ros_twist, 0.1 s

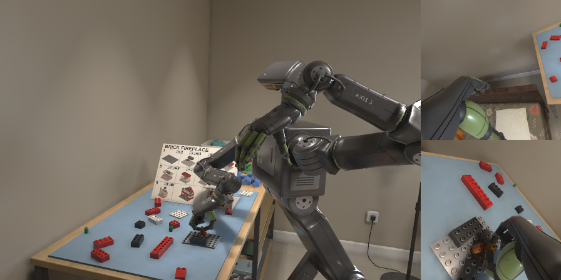R 310 -84 833, 2 -3 -100, 99 -15 3, 4, tips 18 33 106, 18 59 108, 6 45 63, -10 42 56, -22 42 51. L 275 403 1228, 0 0 -100, -100 0 0, 96, tips 15 12 123, 21 -106 124, 4 -106 125, -13 -107 122, -28 -104 102. Base. Camera 567 1095 1410, -23 -96 -18, -97 23 3

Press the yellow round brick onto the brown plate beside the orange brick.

right_twist: {linear: {x: 0.003, y: 0.000, z: -0.018}, angular: {x: 0.00, y: 0.00, z: 0.00}}
right_gripper: {position: 0.000}
right_thumb: {thumb_x: 0.000, thumb_y: 0.000, thumb_z: 0.000}
right_index: {index_x: 0.000, index_y: 0.000, index_z: 0.000}
right_middle: {middle_x: 0.000, middle_y: 0.000, middle_z: 0.000}
right_ring: {ring_x: 0.000, ring_y: 0.000, ring_z: 0.000}
right_little: {little_x: 0.000, little_y: 0.000, little_z: 0.000}
left_twist: {linear: {x: 0.000, y: 0.000, z: 0.000}, angular: {x: 0.00, y: 0.00, z: 0.00}}
left_gripper: {position: 0.096}
left_thumb: {thumb_x: 0.000, thumb_y: 0.000, thumb_z: 0.000}
left_index: {index_x: 0.000, index_y: 0.000, index_z: 0.000}
left_middle: {middle_x: 0.000, middle_y: 0.000, middle_z: 0.000}
left_ring: {ring_x: 0.000, ring_y: 0.000, ring_z: 0.000}
left_little: {little_x: 0.000, little_y: 0.000, little_z: 0.000}
cmd_vel: {linear: {x: 0.000, y: 0.000}, angular: {z: 0.00}}
